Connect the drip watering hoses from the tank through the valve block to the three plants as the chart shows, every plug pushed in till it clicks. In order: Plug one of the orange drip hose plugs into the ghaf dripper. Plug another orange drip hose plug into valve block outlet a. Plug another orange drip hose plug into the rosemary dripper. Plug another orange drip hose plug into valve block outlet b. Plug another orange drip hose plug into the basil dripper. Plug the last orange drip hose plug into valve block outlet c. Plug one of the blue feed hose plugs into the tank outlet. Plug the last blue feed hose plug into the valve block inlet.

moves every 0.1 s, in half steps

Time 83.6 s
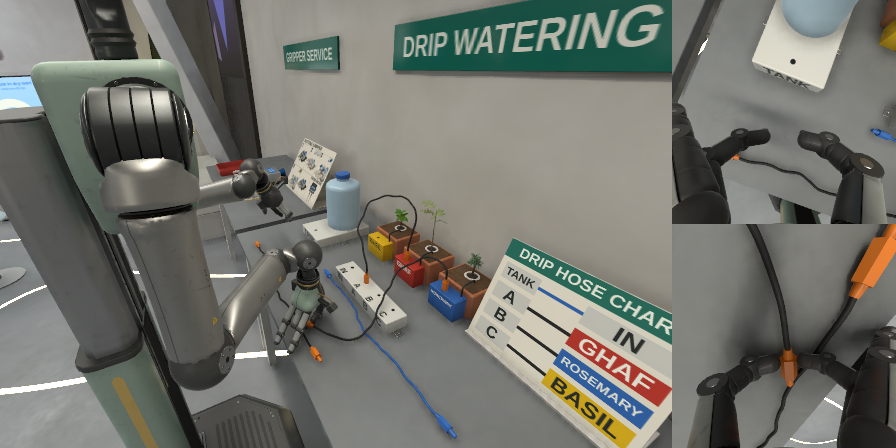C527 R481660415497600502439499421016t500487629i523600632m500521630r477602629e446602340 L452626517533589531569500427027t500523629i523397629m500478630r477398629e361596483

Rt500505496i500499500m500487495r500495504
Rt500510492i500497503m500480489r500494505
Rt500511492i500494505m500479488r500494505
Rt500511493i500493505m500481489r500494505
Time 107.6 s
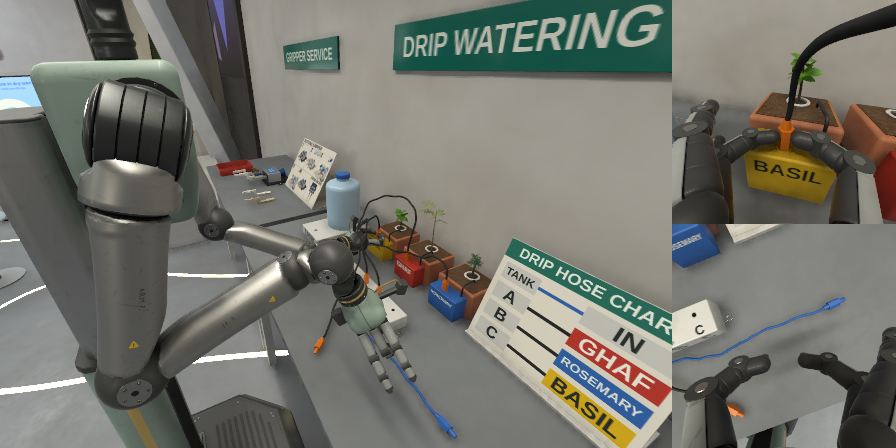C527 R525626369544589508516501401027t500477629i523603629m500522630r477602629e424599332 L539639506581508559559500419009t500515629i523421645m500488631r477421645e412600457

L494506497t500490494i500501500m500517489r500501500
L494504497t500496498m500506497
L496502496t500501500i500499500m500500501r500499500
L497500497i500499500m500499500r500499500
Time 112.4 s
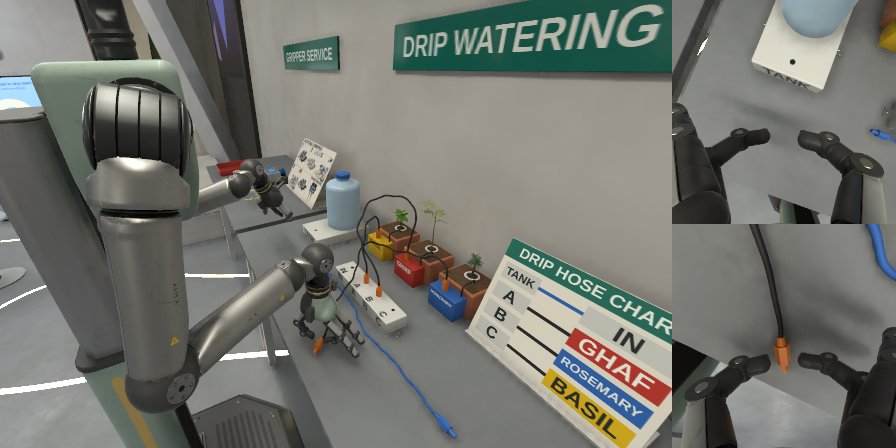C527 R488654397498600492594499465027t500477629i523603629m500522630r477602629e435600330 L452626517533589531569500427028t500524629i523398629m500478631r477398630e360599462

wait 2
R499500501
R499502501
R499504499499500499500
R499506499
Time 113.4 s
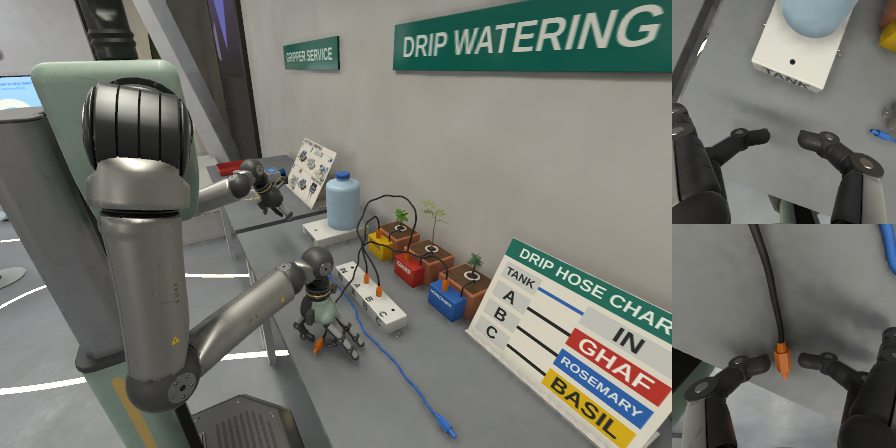C527 R488657397498600491594499465027t500477629i523603629m500522630r477602629e435600331 L452626517533589531569500427028t500524629i523398629m500478631r477398630e360599462

R499510499
R499508499
R499506499
R499506499
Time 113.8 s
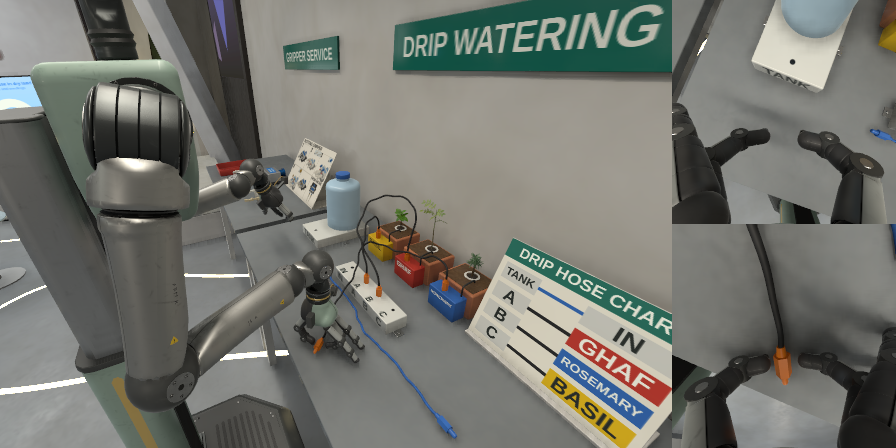C527 R488659397498600491594499465027t500477629i523603629m500522630r477602629e435600331 L452626517533589531569500427028t500524629i523398629m500478631r477398630e360599462

R497504500
hold
R499498499
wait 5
R499500499
hold
Rt500503500m500497500
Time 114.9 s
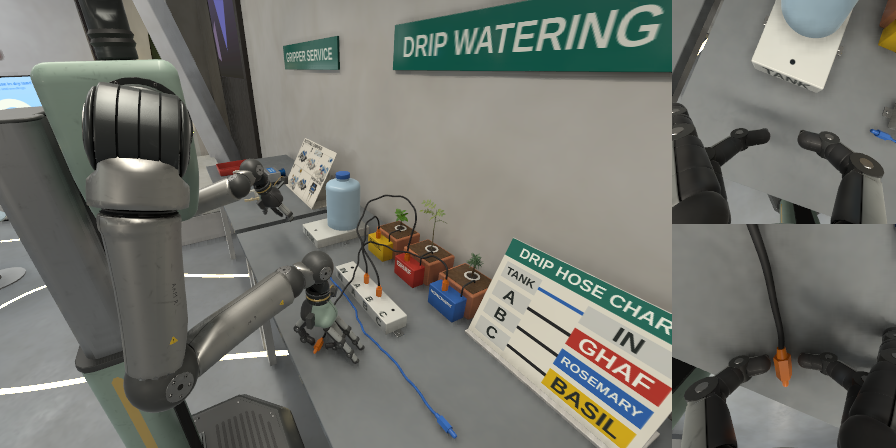C527 R488660397498600491594499465027t500477629i523603629m500522630r477602629e435600331 L452626517533589531569500427028t500524629i523398629m500478631r477398630e360599462

R499502499t500504500m500495500
hold
Rt500503501m500496501
Rt500503501m500496501
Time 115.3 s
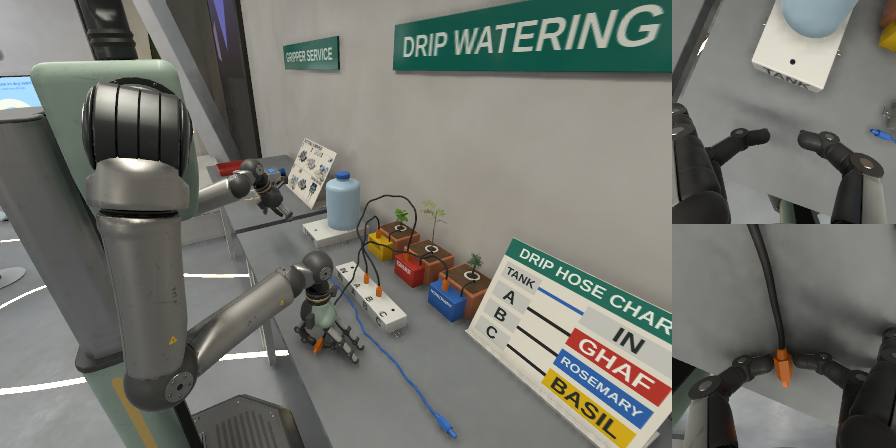C527 R488660397498600491594499465018t500481629i523603629m500517630r477602629e434600331 L452626517533589531569500427028t500524629i523398629m500478631r477398630e360599462

Rm500495500
Rt500503500m500495500
Rt500500499m500497498
Rt500505497i500496504m500490494r500497503
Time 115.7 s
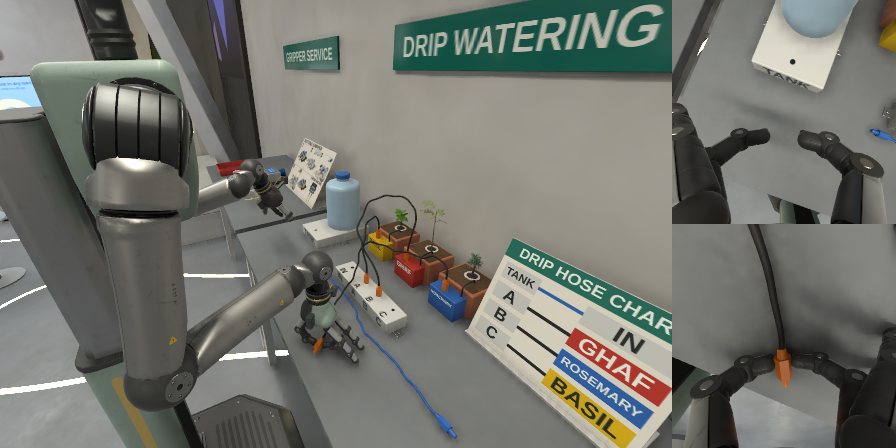C527 R488660397498600491594499465014t500482628i523603629m500514630r477602629e434600331 L452626517533589531569500427028t500524629i523398629m500478631r477398630e360599462

Rt500510494i500494505m500483489r500495504
Rt500512493i500494505m500481488r500494505
Rt500512494i500494505m500481488r500494505
Ri500494505r500494505
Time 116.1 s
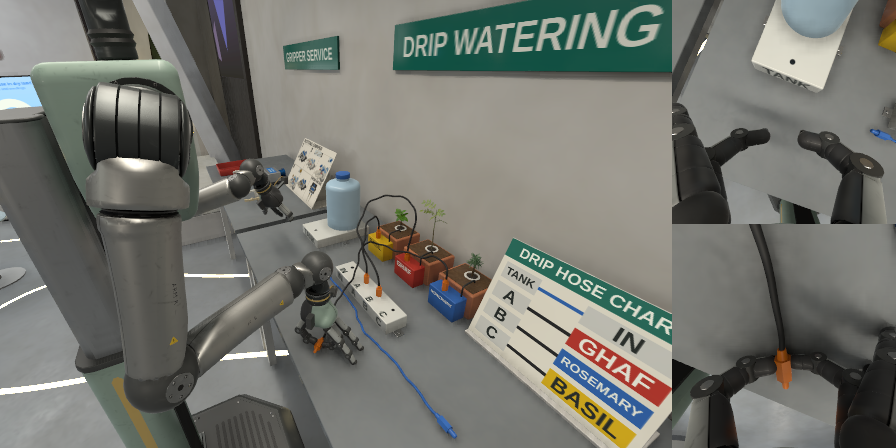C527 R488660397499600491594498465010t500485626i523601631m500512629r477596634e435600331 L452626517533589531569500427028t500524629i523398629m500478631r477398630e360599462

Rt500510496m500480488r500493505
Ri500494505
Ri500494505m500480487r500493504
R497502500
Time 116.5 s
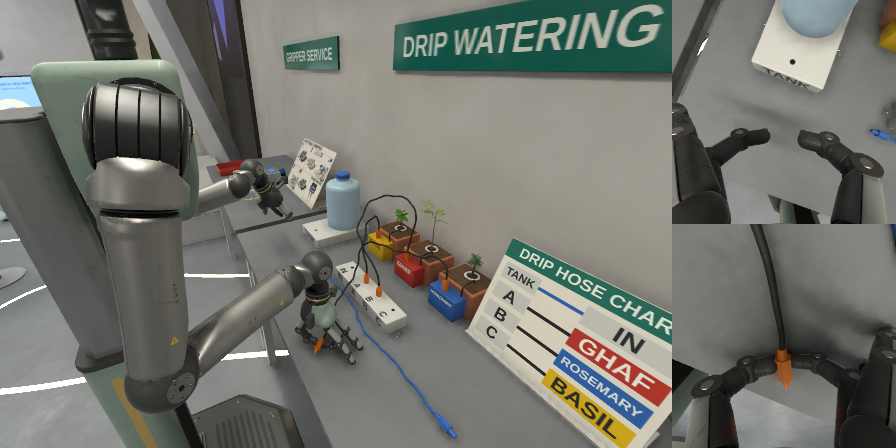C527 R489660397499600491594498465009t500485626i523599632m500512630r477593636e435600330 L452626517533589531569500427028t500524629i523398629m500478631r477398630e360599462

R500490500501500501500t500510496i500493505m500480486r500493504
R501470501i500492506
R510446504507500496500i500494505r500493504
R523426508518500484500i500493504r500494503
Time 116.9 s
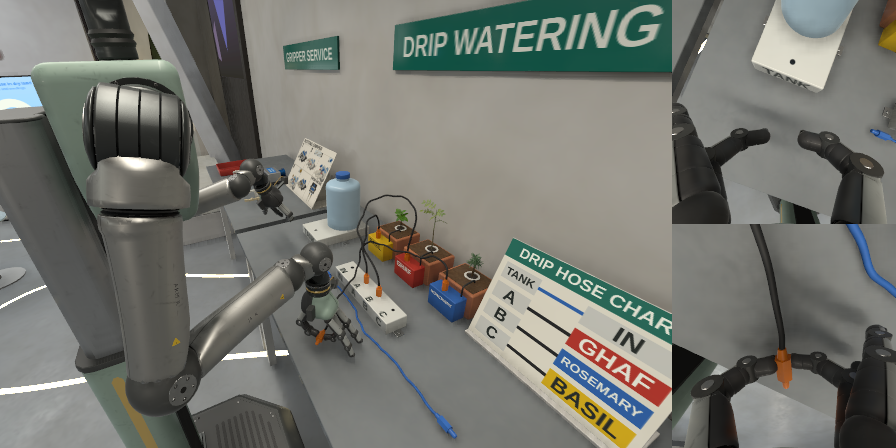C527 R491652398503600495594496465009t500485626i523592638m500512630r477585641e436600329 L452626517533589531569500427028t500524629i523398629m500478631r477398630e360599462

R534422514531500471500m500479485r500494503
R543432516539502463500i500498501r500495503
R546446519540504458500
R543460519538508461500t500509497r500496502
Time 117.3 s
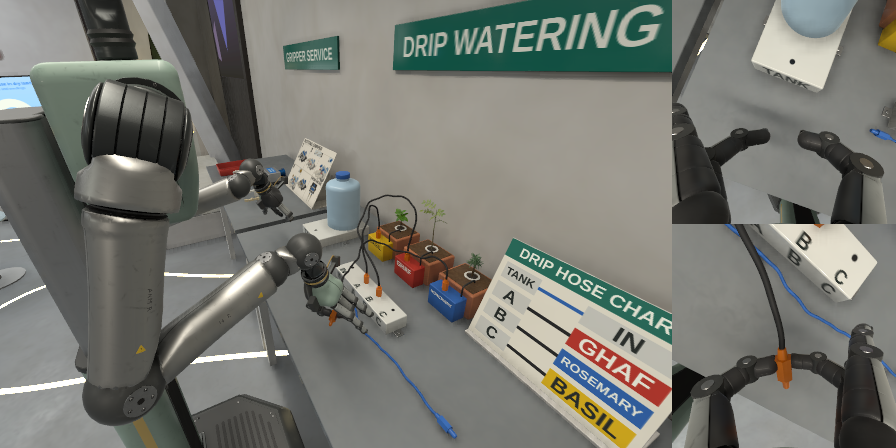C527 R501638402529593521590481460009t500485626i523584643m500512630r477580644e425597325 L452626517533589531569500427028t500524629i523398629m500478631r477398630e360599462

R544470518536510463500e347480589
R547480518538516464500e368470590
R550484520542520463500e419472552
R551488522546522464500e454480525
